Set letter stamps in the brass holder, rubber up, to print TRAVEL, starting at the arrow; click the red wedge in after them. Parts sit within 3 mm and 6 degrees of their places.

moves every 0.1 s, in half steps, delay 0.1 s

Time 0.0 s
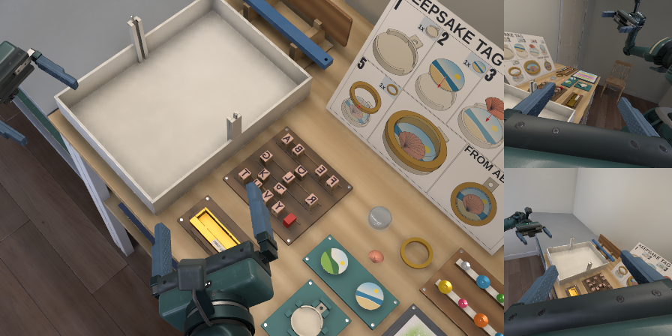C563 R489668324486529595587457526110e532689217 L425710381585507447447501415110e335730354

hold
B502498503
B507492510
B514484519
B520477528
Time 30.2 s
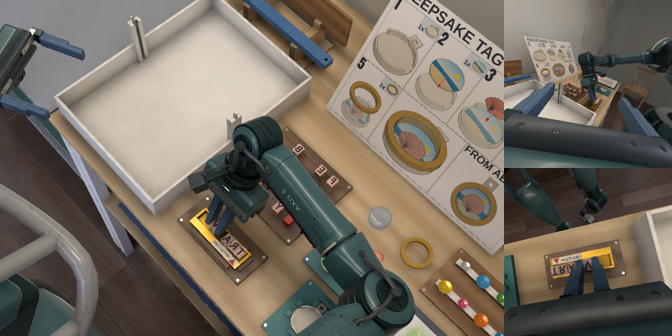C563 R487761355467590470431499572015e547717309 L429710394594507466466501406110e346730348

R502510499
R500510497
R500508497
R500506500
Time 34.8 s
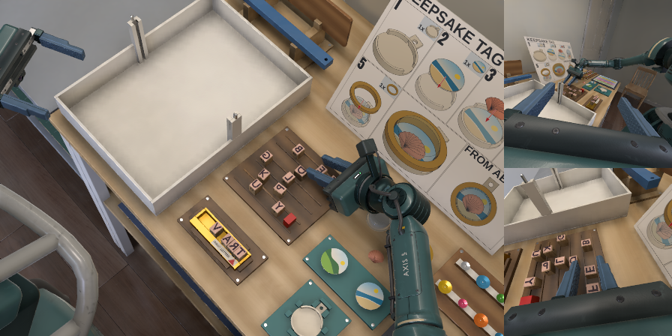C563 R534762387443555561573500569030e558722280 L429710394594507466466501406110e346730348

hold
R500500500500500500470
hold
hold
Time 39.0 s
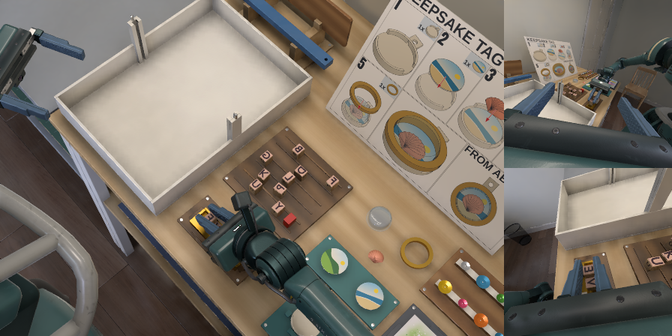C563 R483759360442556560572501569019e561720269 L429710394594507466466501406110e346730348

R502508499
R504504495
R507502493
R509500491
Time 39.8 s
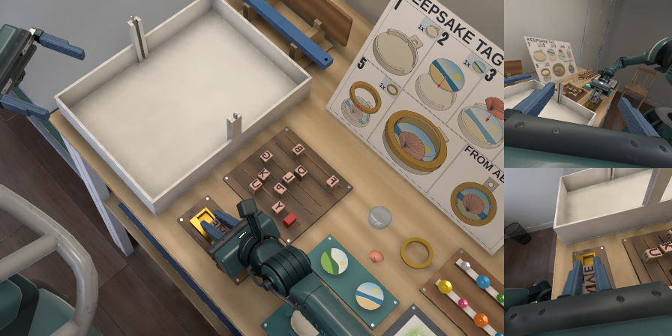C563 R485761358442556560572501569019e562718266 L429710394594507466466501406110e346730348

R502506496
R502508499
hold
hold
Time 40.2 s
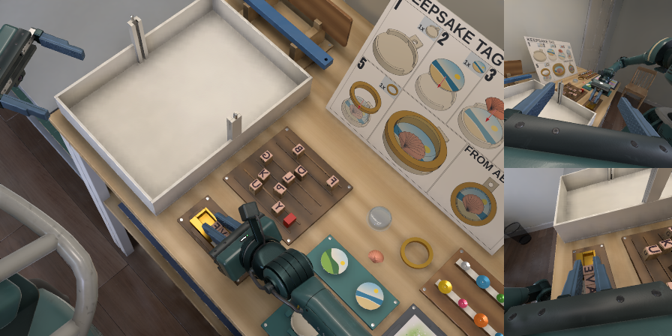C563 R486762357442556560572501569019e562718265 L429710394594507466466501406110e346730348

hold
R502502499
R502504499500500500511
hold
hold
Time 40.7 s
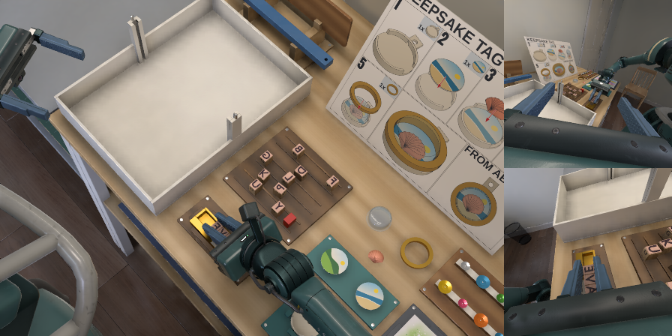C563 R486762357442556560572501569024e562718265 L429710394594507466466501406110e346730348

hold
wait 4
R497498500
hold
hold
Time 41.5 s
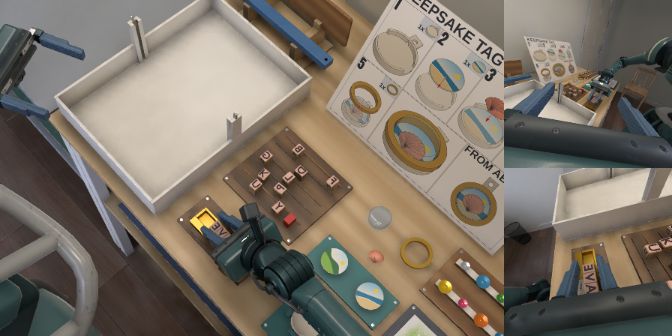C563 R486762357442556560572501569030e562718265 L429710394594507466466501406110e346730348

hold
R500494500
R500486500
R502478503499498498500
R506476505498492497496
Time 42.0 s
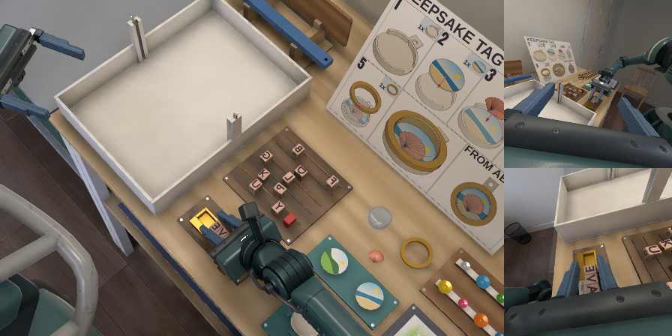C563 R486761357442556560572501569030e562717265 L429710394594507466466501406110e346730348

R517482513495480494500
R526492519491468491500
R534496527491454487500
R548498537489434481500
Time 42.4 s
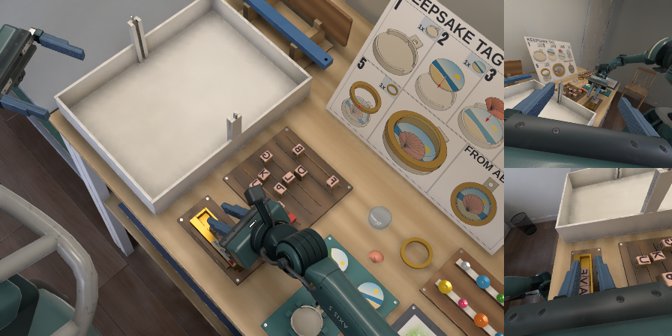C563 R489757360437561549562500578026e563714270 L429710394594507466466501406110e346730348

R558498542490418475500
R561498545493410473500
R563500543496410471500
R566502544502412469500
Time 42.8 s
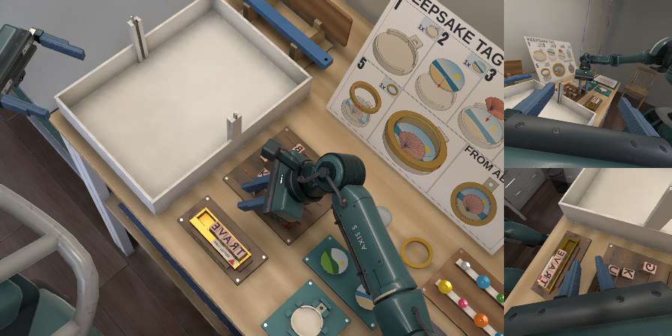C563 R501757369433574507510499600026e557716292 L429710394594507466466501406110e346730348

R568504543505414469500
R563506536507424473500
R554506530511436477500
R538506522508456484500
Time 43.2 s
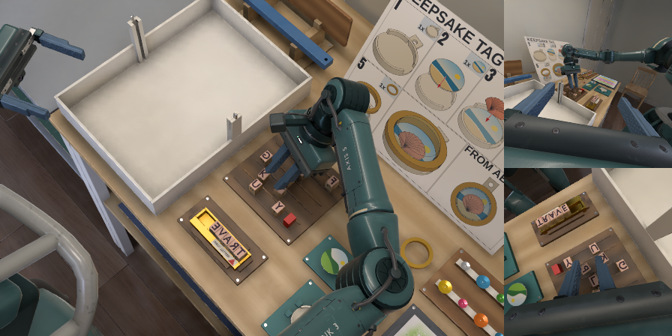C563 R515757378455586474449499586026e544709317 L429710394594507466466501406110e346730348

R521506512506476491500
R511504505504490495500
hold
hold
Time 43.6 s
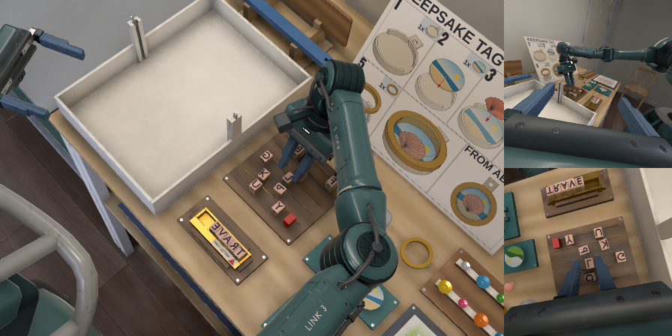C563 R520758381467590470432499573026e540706322 L429710394594507466466501406110e346730348

hold
hold
R500502500
R500504500
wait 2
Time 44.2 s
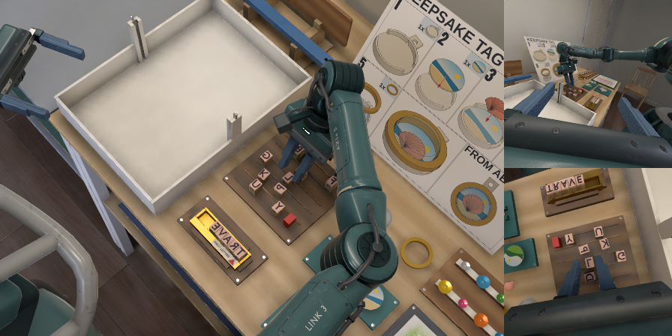C563 R520758381468590471432500573026e540706322 L429710394594507466466501406110e346730348

hold
R498518501
R497534500501498502500
R497532500
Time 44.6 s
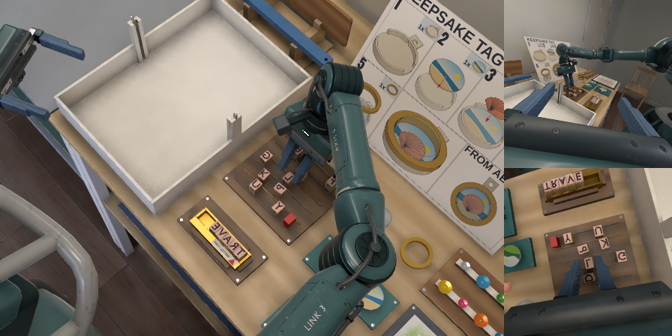C563 R520761381468590470431499573026e539707322 L429710394594507466466501406110e346730348

R500520500
R500510500
hold
hold
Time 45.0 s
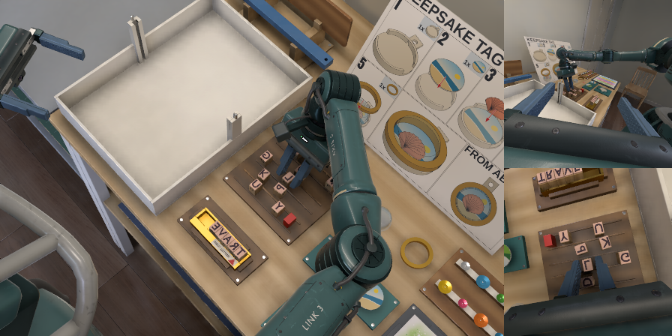C563 R520765381467590471431499572026e538709322 L429710394594507466466501406110e346730348

R500500500500500500474
hold
hold
hold
hold
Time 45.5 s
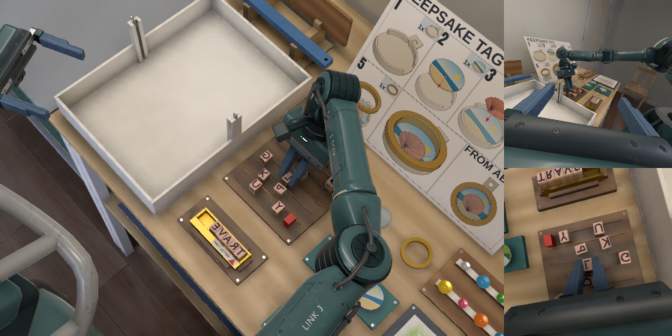C563 R520765381467590471431499572015e538709322 L429710394594507466466501406110e346730348

hold
R500482500
R497464500
R485444496
R467432489
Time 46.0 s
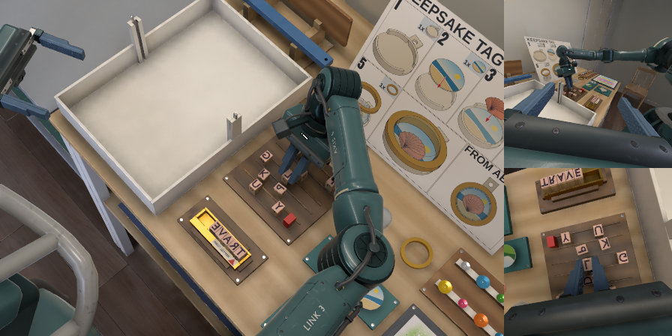C563 R519761381468590471431499572015e539707322 L429710394594507466466501406110e346730348

R435436478e520476490
R407450466497500500500e514484492
R395474453
R394498445
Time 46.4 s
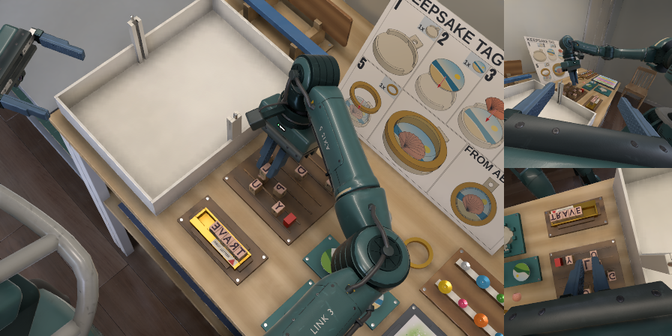C563 R509749377468590471431499572015e543703320 L429710394594507466466501406110e346730348

R409528445
R425548448
R448552458
R471544474
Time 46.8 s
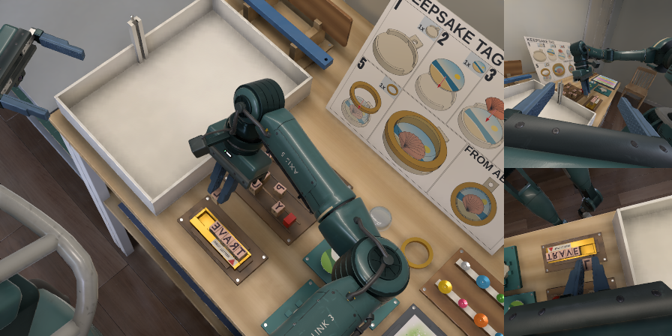C563 R487752364469590469431500572015e544709318 L429710394594507466466501406110e346730348

R485528486
hold
hold
hold
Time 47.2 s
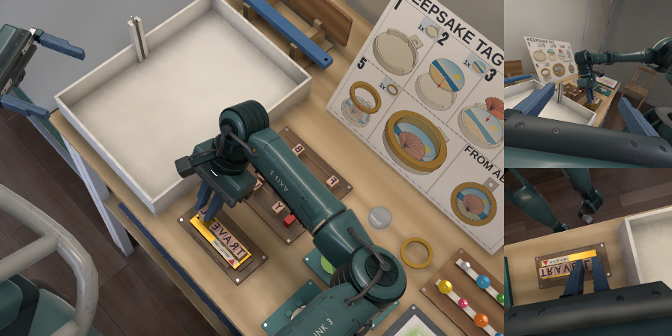C563 R483758360468590469431500572015e544712316 L429710394594507466466501406110e346730348

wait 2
R500506500
R500510500
R499512498501500502500
R499512498
R500510500503500500500
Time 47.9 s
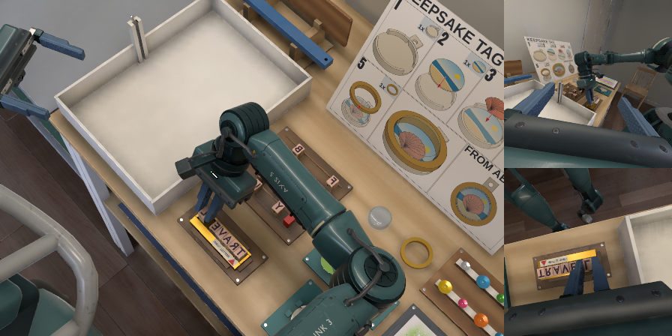C563 R482760360468590470431500572015e543713316 L429710394594507466466501406110e346730348

R500510500
R500510500
R500510500
R500510500
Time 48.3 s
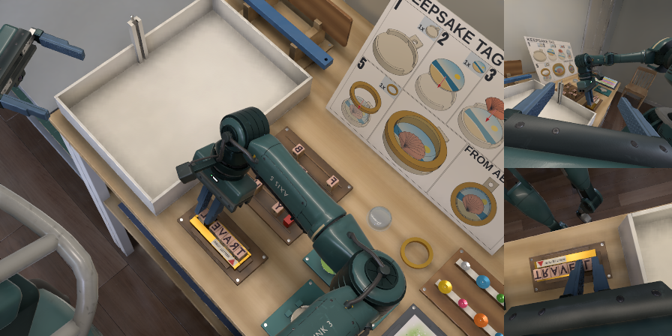C563 R482762360467590471431499572015e544714315 L429710394594507466466501406110e346730348

R500508500
hold
hold
R500502500
R500504500500500500510
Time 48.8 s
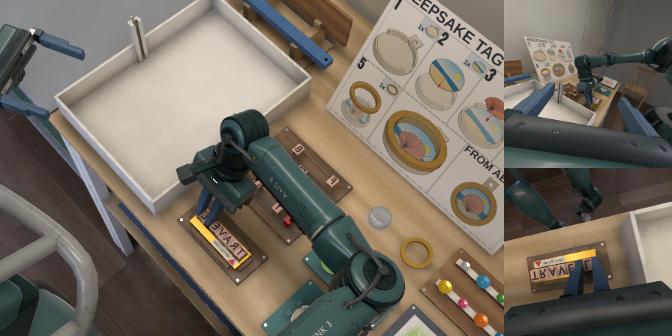C563 R482764360467590471431499572015e543714315 L429710394594507466466501406110e346730348

R500504500500500500504
hold
hold
hold
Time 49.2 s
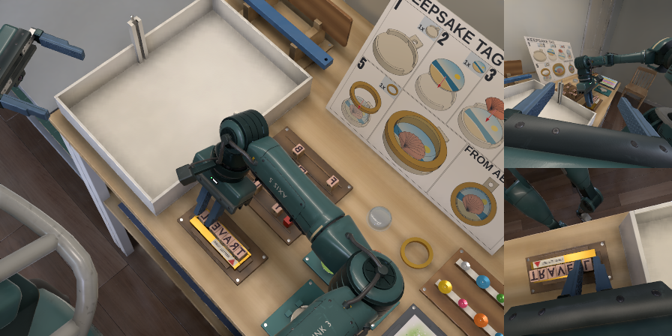C563 R482764360467590471431499572019e543715315 L429710394594507466466501406110e346730348

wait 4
R500492500
R500482500
R503474500498502501500
R506470501498508501511
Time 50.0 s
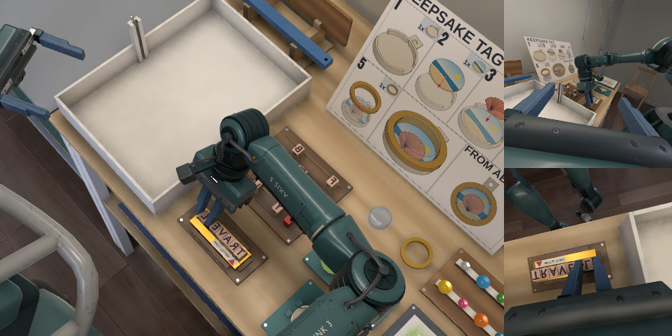C563 R482762360467590471431499572019e544714315 L429710394594507466466501406110e346730348

R520474503496526505500
R534484503494546509500
R551494503492566513500
R562498505494582516500
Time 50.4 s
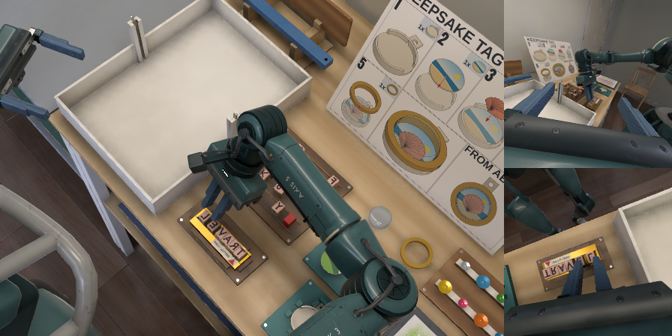C563 R487757361459588475446499584022e548712310 L429710394594507466466501406110e346730348

R571500506497588520500
R572500505500590520500
R571502506501588519500
R571502506504586519500
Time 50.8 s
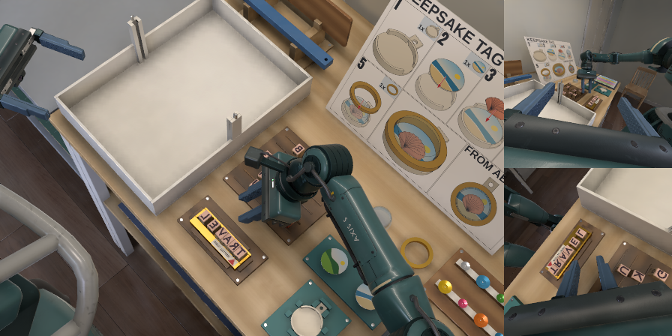C563 R499757362442581501500499600030e560712289 L429710394594507466466501406110e346730348

R567504504506580515500
R558504502508568511500
R541502502509548509500
R524502503506528505500
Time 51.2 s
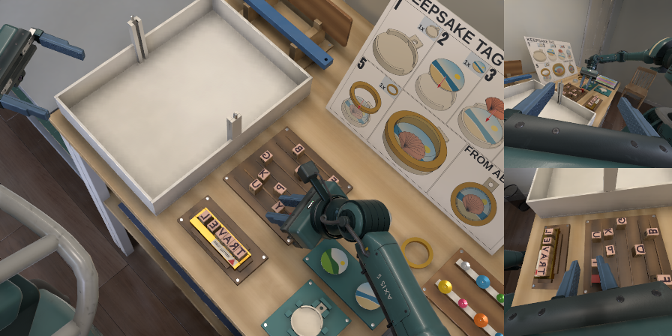C563 R516757363446573543563500578030e566706268 L429710394594507466466501406110e346730348

R511502502501514502500
R503502500500504500500
hold
hold
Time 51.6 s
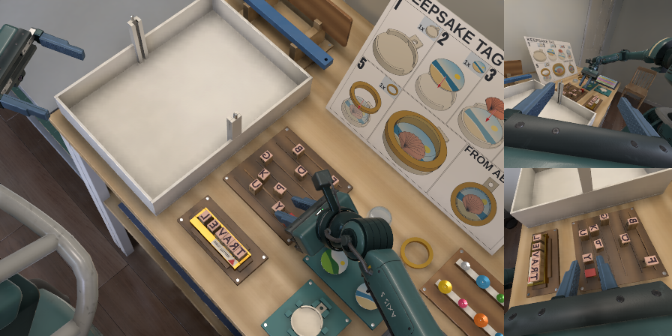C563 R519758363451570552573500569030e567704265 L429710394594507466466501406110e346730348

R499516498
R499530498
R499530498498498501500e499506508
R499522498
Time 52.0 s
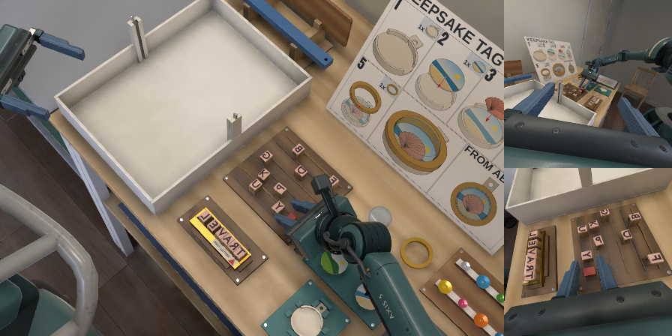C563 R519762363451570552573500569030e566705265 L429710394594507466466501406110e346730348

R498510501
hold
R500500500
R502500499502500499470
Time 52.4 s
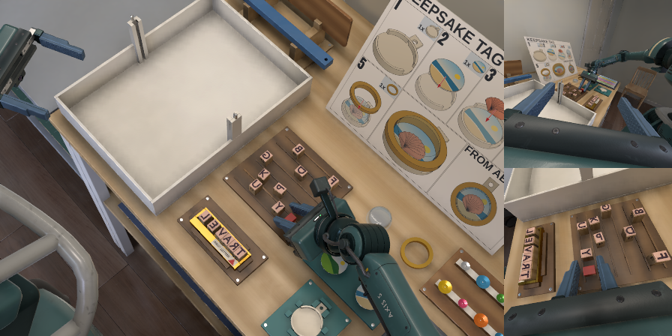C563 R518764363450570551572501569030e566705266 L429710394594507466466501406110e346730348

hold
R500500500
hold
hold
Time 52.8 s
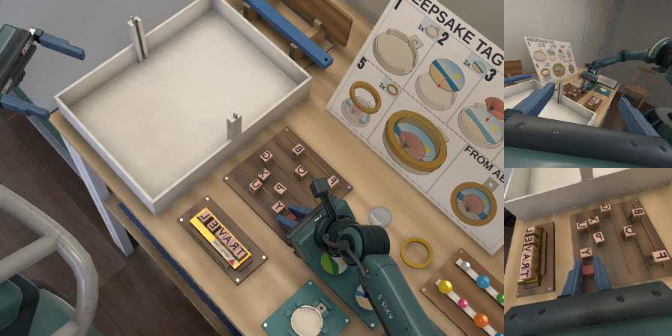C563 R519764363451570551572500569019e566705266 L429710394594507466466501406110e346730348

hold
hold
hold
R498498501
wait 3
R500490500
R500480500
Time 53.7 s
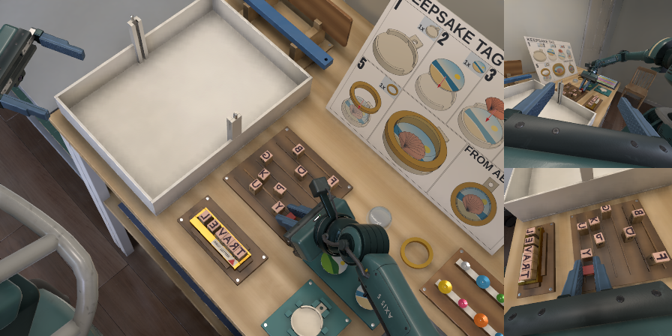C563 R518764363451570551572500569019e566705266 L429710394594507466466501406110e346730348

R503470500
R498466501
R486470505
R468482511
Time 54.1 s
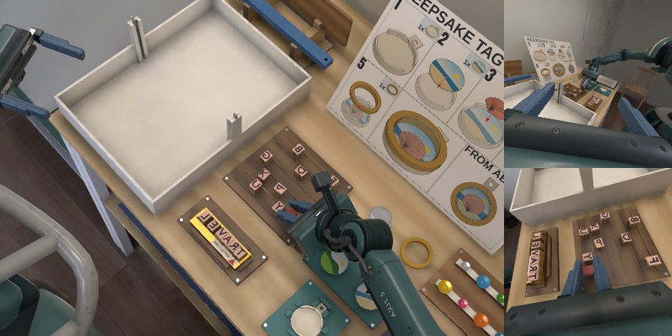C563 R518758363451570551572500569019e567703265 L429710394594507466466501406110e346730348

R438492517
R411498524
R398500529
R395498529
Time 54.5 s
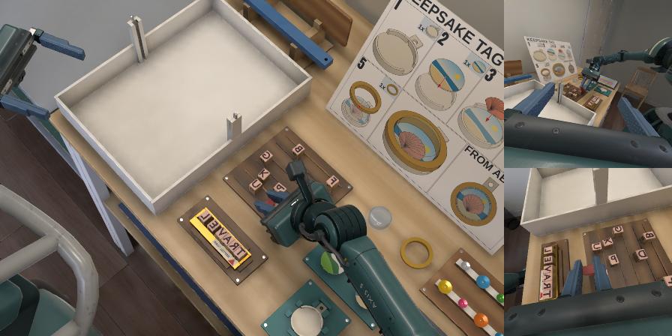C563 R506755366450570551572500569019e565707272 L429710394594507466466501406110e346730348

R398498519
R414500507499502498500
R434506493
R451510483500500500500
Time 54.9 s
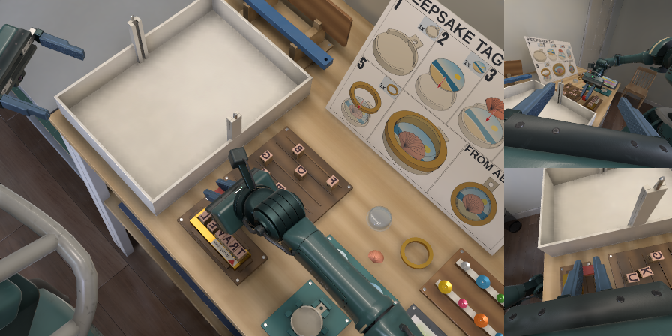C563 R485755370451571551572500569019e560716285 L429710394594507466466501406110e346730348

R471512484
R483510487e498502501
R493506493
hold
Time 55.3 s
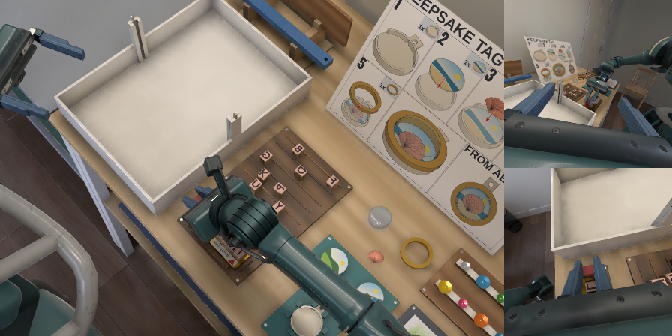C563 R477757367451571551572500569019e557720287 L429710394594507466466501406110e346730348

hold
hold
R502502499
R505506497
R505508494
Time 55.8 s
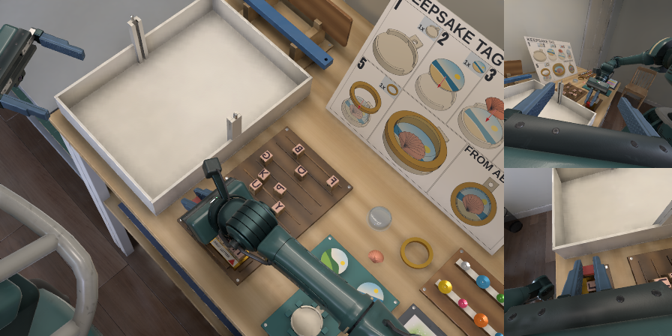C563 R477758367451571551572500569019e558719287 L429710394594507466466501406110e346730348

R505508494501500502500
R504508495
R505506494
R507502493
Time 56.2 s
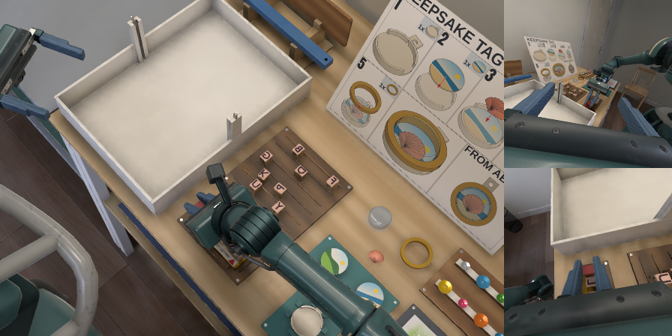C563 R478760366451570551572500569019e558719285 L429710394594507466466501406110e346730348

R507500490
R509500491
R509500491
R507500493
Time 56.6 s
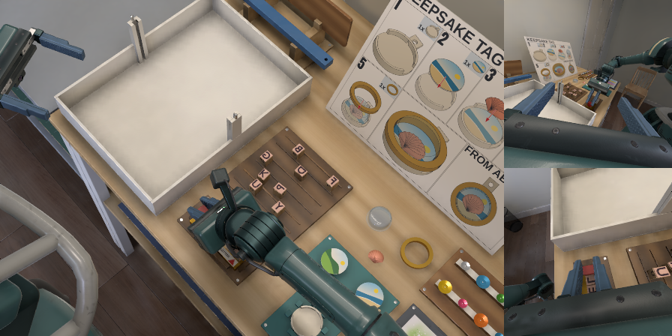C563 R480760364451570551572501569019e559718283 L429710394594507466466501406110e346730348

R504502495
R502506499
R500510500
R498510501
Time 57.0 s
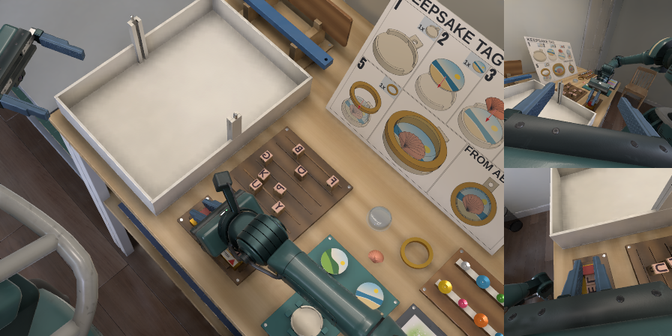C563 R481761363451570551572500569019e560718281 L429710394594507466466501406110e346730348

R498510501
R498510501
hold
R500502500
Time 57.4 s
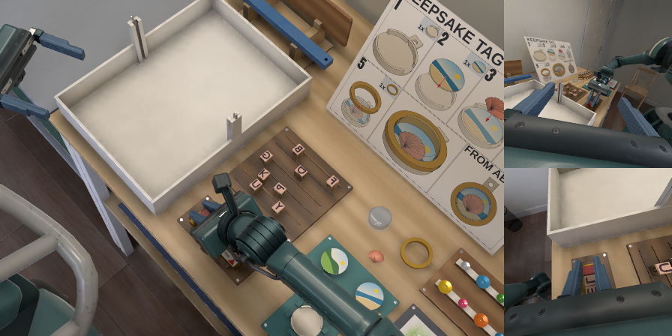C563 R480763363451570551572500569019e559719281 L429710394594507466466501406110e346730348

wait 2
R500508500
R502514499
R502518499
R502522499
R500522497
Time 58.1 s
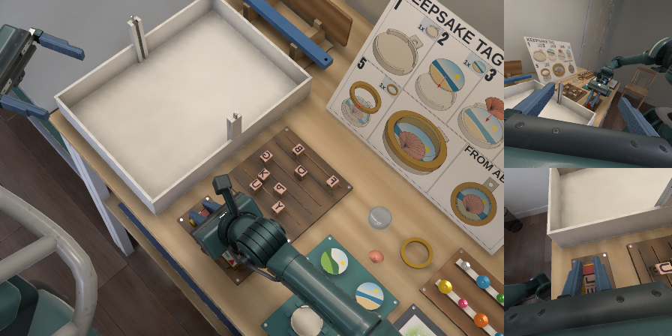C563 R480763363450569552572500569019e559719281 L429710394594507466466501406110e346730348

hold
hold
R500514497
R500506497
R500502497
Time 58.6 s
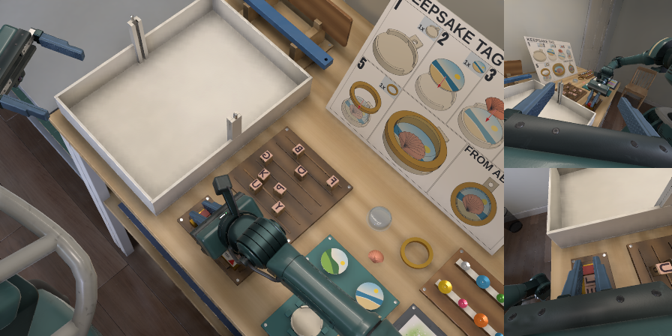C563 R480763363450569552572500569019e559719281 L429710394594507466466501406110e346730348

R500498500
R500498500497500500500
hold
hold
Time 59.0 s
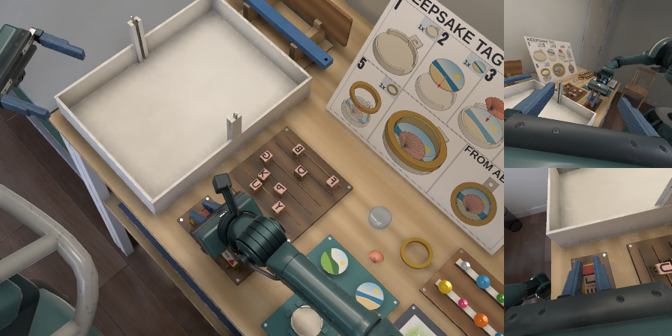C563 R480763363451570551572501569019e559719281 L429710394594507466466501406110e346730348

R500500497
R500502497499500498511
hold
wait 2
R501498502
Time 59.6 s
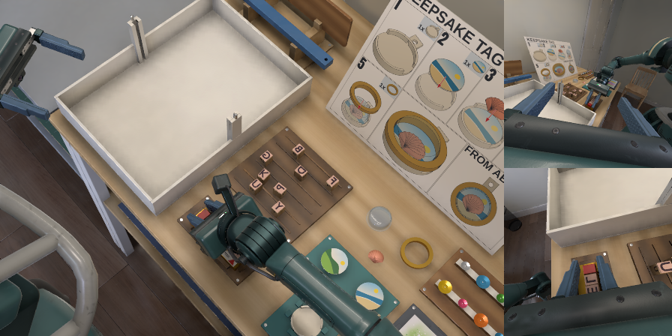C563 R480763363451571551573500569030e559719281 L429710394594507466466501406110e346730348

R501482502
R500462500
R502438499501500502500
R506420495501500502535
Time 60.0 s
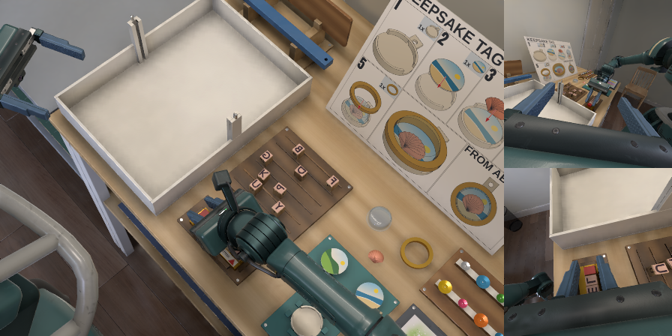C563 R480759363451571551572500569030e560718282 L429710394594507466466501406110e346730348

R518416484502500503500
R532422469505500506500
R545446453507500507500
R552470443509500509500
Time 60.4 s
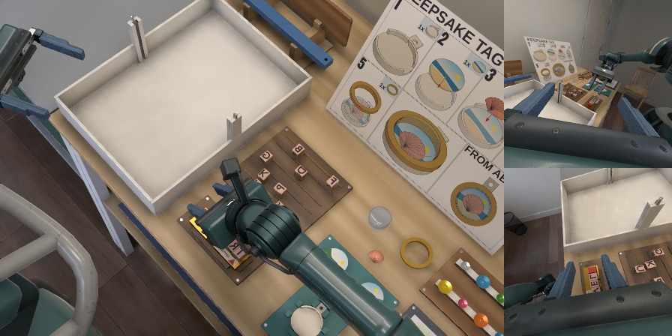C563 R484742359449568553572501569051e564709277 L429710394594507466466501406110e346730348

R554486444509500509500
R547496452509500509500
R532500465
R519502479502500503500
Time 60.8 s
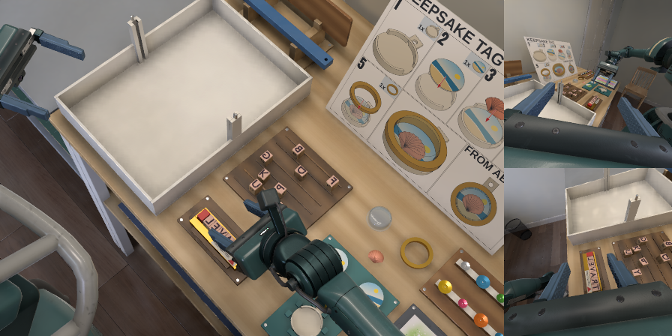C563 R494737349446563556573500569065e568693255 L429710394594507466466501406110e346730348

R509502491
hold
R501500502
hold
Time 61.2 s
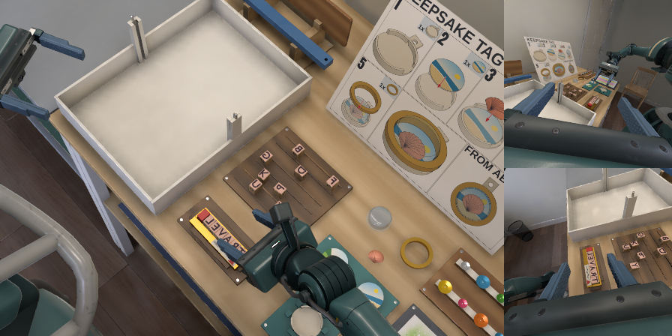C563 R498738345445560558573501569065e567689251 L429710394594507466466501406110e346730348

hold
hold
hold
hold
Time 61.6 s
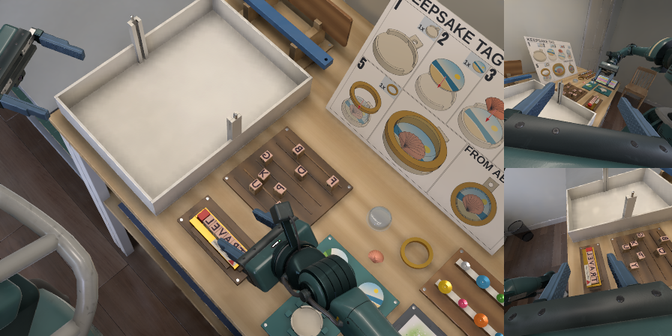C563 R498738345445560558573501569065e567689251 L429710394594507466466501406110e346730348

hold
hold
hold
hold
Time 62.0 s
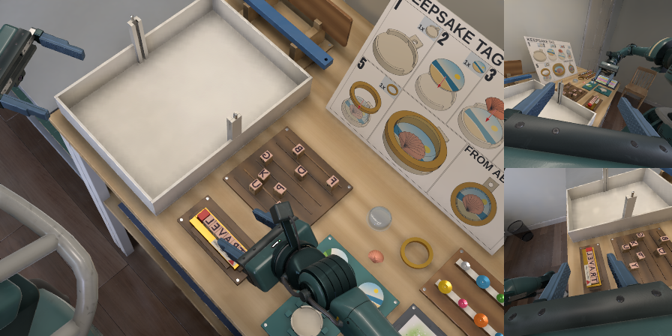C563 R498738345445560558573501569065e567689251 L429710394594507466466501406110e346730348

done
